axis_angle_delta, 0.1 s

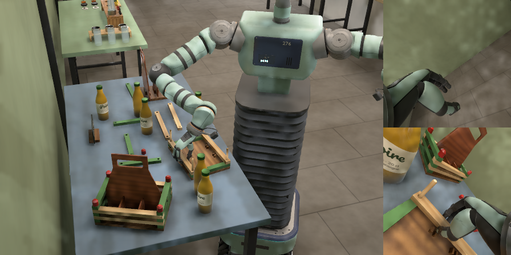R 465 -295 39, -4 -1 -100, 64 -77 -2, 16, tips 13 23 104, 18 51 105, 3 51 105. L 472 446 261, 0 0 -100, -70 -72 0, 34, tips 13 -16 104, 18 -63 106, 3 -63 105. Base. Camera 1711 48 1019, -82 -20 -54, -24 97 -1

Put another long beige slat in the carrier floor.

right position: 0.0 -0.1 0.1; gripper: 1.7; thumb: 0.0 -0.1 0.0; index: 0.0 0.1 0.0; middle: 0.0 0.1 0.0
left position: 0.0 0.0 0.0; gripper: 3.5; thumb: 0.0 0.1 0.0; index: 0.0 0.0 0.0; middle: 0.0 0.0 0.0
base: 0.0 0.0 0.0
